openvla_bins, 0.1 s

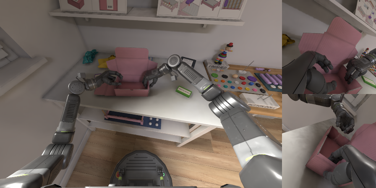R 46 -51 637, -19 61 77, -98 -11 -16, 4, tips 14 36 124, 23 55 125, 6 55 125, -10 43 54, -22 41 51. L -127 -82 570, 92 23 31, -7 89 -46, 29, tips 15 -25 124, 24 -69 125, 6 -69 125, -10 -40 66, -21 -39 59. Base. Head 0 46. Camera 515, 0 -61 -79

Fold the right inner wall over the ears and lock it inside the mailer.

128 128 129 128 128 128 0 128 128 128 128 128 128 128 128 128 128 128 128 128 128 128 128 127 130 128 128 128 79 128 128 128 128 128 128 128 128 128 128 128 128 128 128 128 128 128 128 128 128
